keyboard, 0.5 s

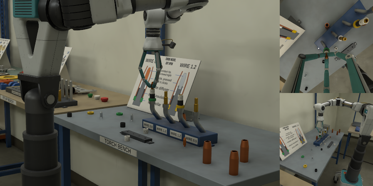R 54 291 1915, 0 100 0, -60 0 -80, 5, tips 0 -9 198, 9 4 199, -7 5 199. Base. Camera 482, 0 17 99, 100 -1 0

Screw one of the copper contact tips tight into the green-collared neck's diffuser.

> s1 e34 z13 middle 0 -1 0
